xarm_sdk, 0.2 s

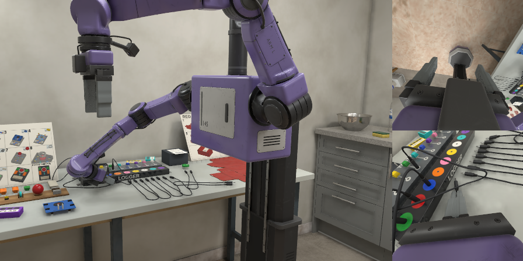R 302 -596 22, -75 -39 -53, -46 89 0, 1. L 536 150 429, 0 0 -100, 0 -100 0, 94. Base. Camera 722 899 503, -50 -85 -16, -87 50 1
right.set_servo_cartesian([301.9, -596.3, 21.5, -179.7, -57.7, -152.7])
right.set_gripper_position(11)
left.set_servo_cartesian([536.2, 150.4, 428.7, -179.9, 0.0, 0.0])
left.set_gripper_position(850)
base.move(0.0, 0.0, 0.0)

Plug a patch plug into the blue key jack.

right.set_servo_cartesian([308.7, -553.6, 23.3, -179.6, -57.8, -152.8])
right.set_gripper_position(2)
left.set_servo_cartesian([536.4, 150.7, 428.6, -179.9, 0.0, 0.0])
